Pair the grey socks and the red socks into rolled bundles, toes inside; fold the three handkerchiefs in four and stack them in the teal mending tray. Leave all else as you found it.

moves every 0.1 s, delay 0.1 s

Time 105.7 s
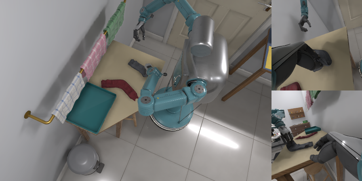C566 R545835505531555423413484454026t515526624i521567625m504567625e600766550 L556842431500600501530501405002t515467625i522448626m504451626e541770342

hold
hold
L499499504495498498500
L498498507489496496500
L497497509487495495500
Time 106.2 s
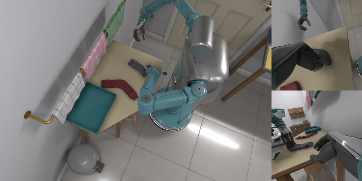C566 R545835505531555423413485454026t515526624i521567625m504567625e600766550 L556842432502600496532495405002t515467625i522448626m504451626e540769344

L497498509488495495500
L497498508488494495500
L497498508488494495500
L497498508488495495500e499488528
L496499508488495494500
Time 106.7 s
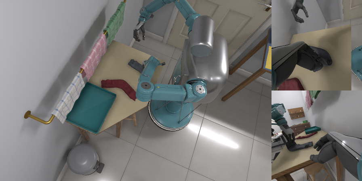C566 R545835505531555423413485454026t515526624i521567625m504567625e600766550 L555840435512596474539471413002t515467625i522448626m504451626e538761360

L495501508489494494500
L495502508490494494500
L494503508490494495500
L493503508490493494500
L493504508490493494500
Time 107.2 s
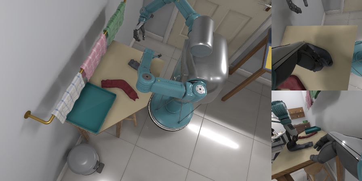C566 R545835505531555423413485454026t515526624i521567625m504567625e600766550 L553841439525587457544451425002t515467625i522448626m504451626e539760373

L493504508490494494500
L493505508490494494500
L492505507491494493500e504520518
L492506507492494493500e505526515
L492507506492493494500e506526515
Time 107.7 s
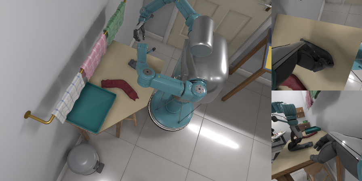C566 R545835505531555423413485454026t515526624i521567625m504567625e600766550 L550843443541574447545433441002t515467625i522449626m504451626e541766384

L492507506493493494500e507524517
L491508506493494494500e509523518
L491508505493494494500e511521521
L493508505493494494500e513518521
L495505503e509511514
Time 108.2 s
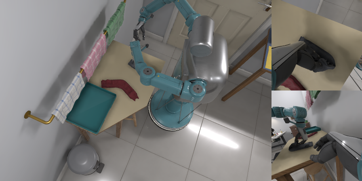C566 R545835505531555423413485454026t515526624i521567625m504567625e600766550 L546846446555561443543421456002t515467625i522449626m504451626e546779393

hold
hold
hold
hold
hold
L500498500505499505500t501486496i499507497m500504498e493502484
